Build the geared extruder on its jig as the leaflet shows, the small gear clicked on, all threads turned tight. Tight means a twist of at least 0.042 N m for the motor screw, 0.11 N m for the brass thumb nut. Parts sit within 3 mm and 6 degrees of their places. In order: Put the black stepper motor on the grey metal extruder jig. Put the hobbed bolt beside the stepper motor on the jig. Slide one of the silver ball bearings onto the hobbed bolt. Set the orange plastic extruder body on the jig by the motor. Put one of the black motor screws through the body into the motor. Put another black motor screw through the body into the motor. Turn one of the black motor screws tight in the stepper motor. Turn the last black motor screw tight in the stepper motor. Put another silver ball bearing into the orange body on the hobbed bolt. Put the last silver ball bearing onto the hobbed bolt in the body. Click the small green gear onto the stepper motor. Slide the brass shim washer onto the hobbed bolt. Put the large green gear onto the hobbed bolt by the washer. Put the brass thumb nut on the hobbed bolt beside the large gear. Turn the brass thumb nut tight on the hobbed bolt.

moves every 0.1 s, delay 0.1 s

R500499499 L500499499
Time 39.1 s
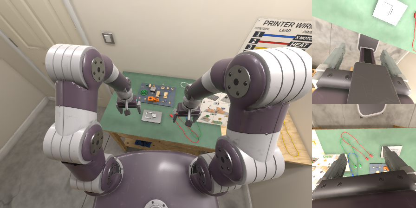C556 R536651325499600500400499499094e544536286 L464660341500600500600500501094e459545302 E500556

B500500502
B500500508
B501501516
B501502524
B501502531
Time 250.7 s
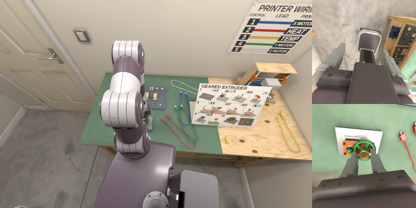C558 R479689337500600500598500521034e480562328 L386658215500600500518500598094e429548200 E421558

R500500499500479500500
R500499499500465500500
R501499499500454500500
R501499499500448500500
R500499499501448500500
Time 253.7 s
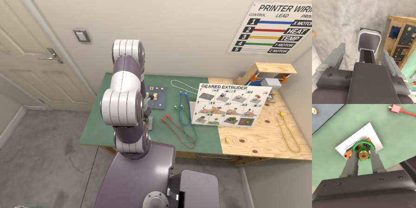C558 R479689337499600500595500470034e480562328 L386658215500600500518500598094e429548200 E421558

R500499499500484500500
R501500499500496500500
hold
hold
R500499499500500500466
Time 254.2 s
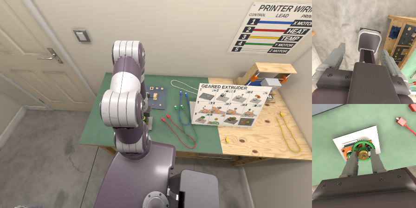C558 R479689337499600500599501484034e480562328 L386658215500600500518500598094e429548200 E421558

hold
R500499499
hold
R500499499500505500500
R500499499500518500500
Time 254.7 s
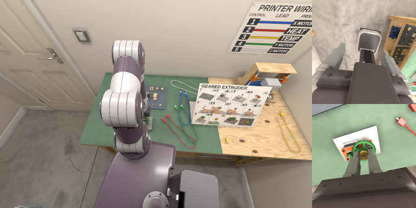C558 R479689337500600500598500481024e480562328 L386658215500600500518500598094e429548200 E421558

R500499499500532500500
R500499499500544500500
R500499499500551500500
R500499499501552500500
R500499499501552500500
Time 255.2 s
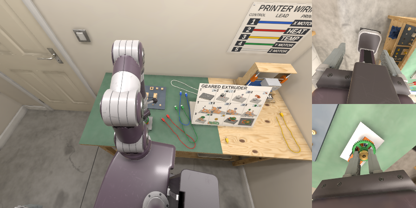C558 R479689337500600500551500414024e480562328 L386658215500600500518500598094e429548200 E421558

R500499499500553501500
R500499500500553501500
R500499500500553500500
R500499500500552500500
R500499500501553500500
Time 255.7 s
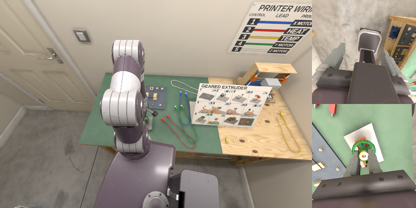C558 R479689337500600500453500412024e480562329 L386658215500600500518500598094e429548200 E421558

R500499499501553500500
R500499500500553500500
R501499500500552500500
R501499499500552500500
R501499499500552500500
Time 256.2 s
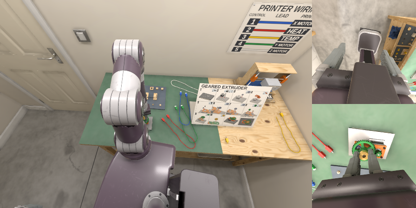C558 R479689337500600500400500495024e480562329 L386658215500600500518500598094e429548200 E421558

R500499499500553501500
R500499499500553500500
R500499499500553500500
R500499499500552500500
R500499499500553500500
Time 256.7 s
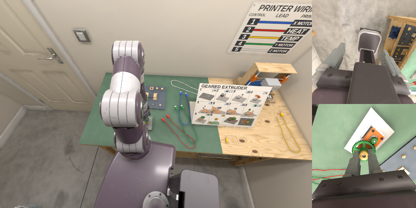C558 R479689338500600500446500584023e480562328 L386658215500600500518500598094e429548200 E421558

R500499499500552501500
R500499498500552501500
R500499498500552500500
R500499499500553500500
R500499499500553501500
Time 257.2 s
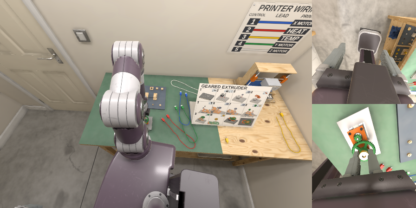C558 R479689338500600500544499590023e480562328 L386658215500600500518500598094e429548200 E421558

R500499499500552501500
R499499499500550501500
R499499499500543501500
R499499499500533501500
R499499499500517501500
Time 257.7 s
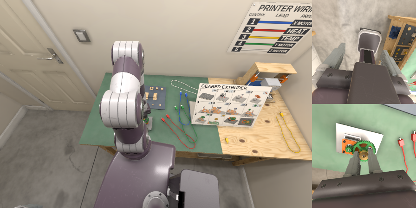C558 R479689338501600500597499524023e480562328 L386658215500600500518500598094e429548200 E421558

hold
hold
R499499499500499501510
hold
hold
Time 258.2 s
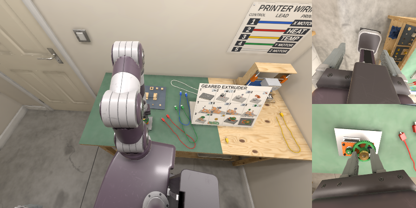C558 R479689338500600500598500520033e480562328 L386658215500600500518500598094e429548200 E421558

hold
R500499499500494500500
R500499499500481500500
R501499499500468500500
R501499499500457500500
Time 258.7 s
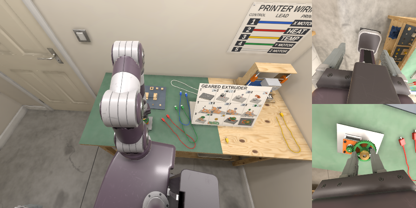C558 R479689337500600500589500546033e480562328 L386658215500600500518500598094e429548200 E421558

R500499499500449500500
R500500499500447500500
R500500499501448500500
R501499499501448500500
R501499499500448500500
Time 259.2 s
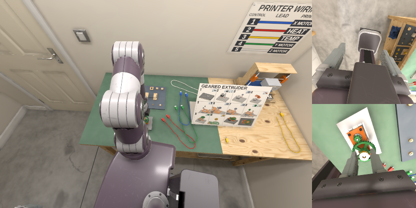C558 R479689338500600500508500600033e480562327 L386658215500600500518500598094e429548200 E421558

R500499499500447500500
R500499499500447500500
R501499499500448499500
R501500498500448499500
R500500499500447500500
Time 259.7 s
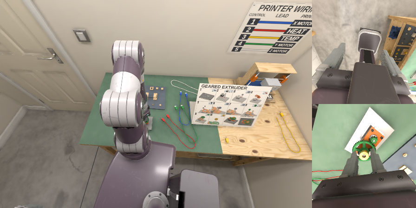C558 R479689337500600500419500558033e480562328 L386658215500600500518500598094e429548200 E421558

R500499499500447500500
R501499499500447500500
R501499499500448500500
R500499499500448500500
R500499499500447500500
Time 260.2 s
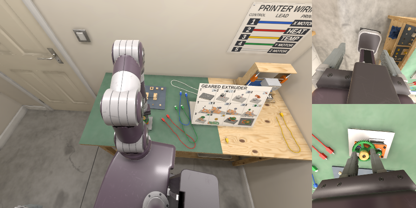C558 R479689337500600500408500460033e480562329 L386658215500600500518500598094e429548200 E421558

R501499500500447500500
R501499500501447500500
R501499499501447500500
R501499499500448499500
R500499500500448499500
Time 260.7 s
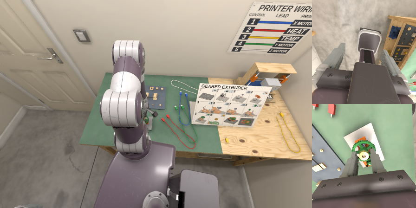C558 R479689337500600500488500401033e480562328 L386658215500600500518500598094e429548200 E421558

R500499500500447500500
R500499499500447500500
R501499500500447500500
R501499500501448500500
R500500499501450500500
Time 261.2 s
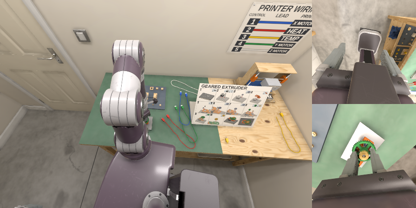C558 R479689338499600500579500439033e480562328 L386658215500600500518500598094e429548200 E421558

R500499499500457499500
R500499499500468499500
R500499499500483500500
hold
hold
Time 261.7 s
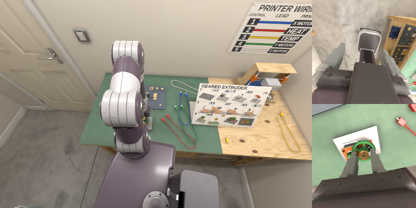C558 R479689337500600500599500485033e480562328 L386658215500600500518500598094e429548200 E421558

R501500500500501500467
hold
R500499499
hold
hold
R500499499500511501500
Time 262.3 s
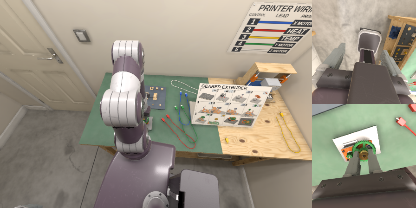C558 R479689338500600500599500484024e480562328 L386658215500600500518500598094e429548200 E421558

R500499499501526501500
R500499499501539500500
R500499499500548500500
R500499499500552501500
R500499499500553501500
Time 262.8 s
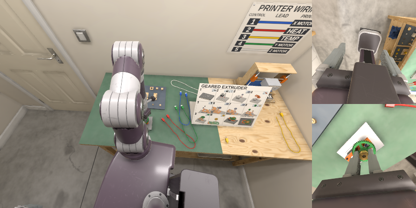C558 R479689338500600500568500427024e480562328 L386658215500600500518500598094e429548200 E421558

R499499499500552501500
R499499499500552500500
R500499500500553500500
R500499500501553501500
R500499500501553500500
